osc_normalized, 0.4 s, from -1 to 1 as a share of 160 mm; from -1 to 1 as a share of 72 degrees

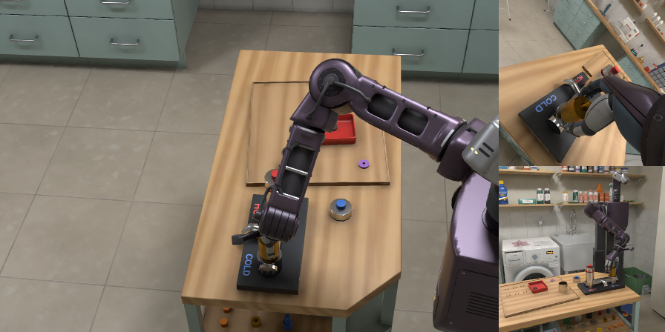R 472 -150 106, 0 1 -100, 44 -90 0, 51, tips 13 8 104, 20 71 105, 5 71 105, -8 34 55, -18 33 50. Base. Camera 118 745 1319, 27 -64 -72, -94 -34 -6

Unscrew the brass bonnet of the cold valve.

[0.001, -0.006, 0.001, 0.003, 0.003, -0.029, -0.25, 0.000, 0.000, 0.000, 0.000, 0.000, 0.000, 0.000, 0.000, 0.000, 0.000, 0.000, 0.000, 0.000, 0.000, 0.000, 0.000, 0.000, 0.000]
